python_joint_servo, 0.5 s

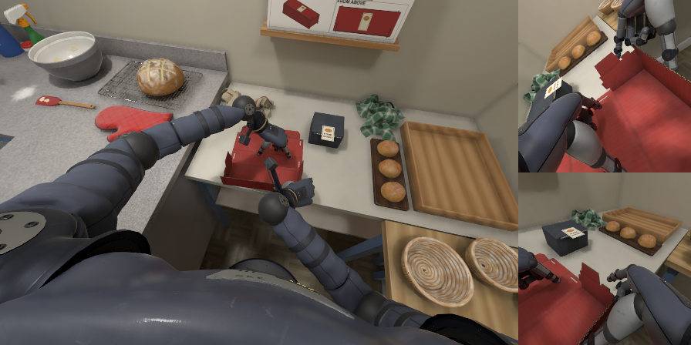R joints 7 5 -57 111 -42 -103 117, 430 -27 57, 49 21 -84, 45 -89 4, 72, tips 15 -12 123, 16 105 124, 6 43 74, -10 40 66, -21 39 60. L joints 53 27 -67 75 -93 60 127, 547 58 36, -1 -1 -100, -7 100 -1, 72, tips 15 12 123, 16 -106 124, 6 -44 74, -10 -40 66, -21 -39 59. Torso joints 781. Base. Camera 116 15 636, 49 12 -86, 23 -97 0
right.servo_j([0.129, 0.079, -0.986, 1.943, -0.730, -1.793, 2.049])
right.gripper.move(0.072)
right.move_thumb(0.015, -0.012, 0.123)
right.move_index(0.016, 0.105, 0.124)
right.move_middle(0.006, 0.043, 0.074)
right.move_ring(-0.010, 0.040, 0.066)
right.move_little(-0.021, 0.039, 0.060)
left.servo_j([0.925, 0.474, -1.167, 1.302, -1.617, 1.047, 2.219])
left.gripper.move(0.072)
left.move_thumb(0.015, 0.012, 0.123)
left.move_index(0.016, -0.106, 0.124)
left.move_middle(0.006, -0.044, 0.074)
left.move_ring(-0.010, -0.040, 0.066)
left.move_little(-0.021, -0.039, 0.059)
torso.move(0.781)
base.move(0.000, 0.000, 0.000)

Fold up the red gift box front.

right.servo_j([0.128, 0.080, -0.985, 1.943, -0.728, -1.792, 2.049])
right.move_index(0.016, 0.106, 0.124)
right.move_ring(-0.010, 0.040, 0.065)
left.servo_j([0.921, 0.444, -1.169, 1.240, -1.616, 1.032, 2.178])
left.move_thumb(0.015, 0.013, 0.123)
left.move_index(0.016, -0.107, 0.123)
left.move_middle(0.006, -0.044, 0.075)
left.move_ring(-0.010, -0.041, 0.066)
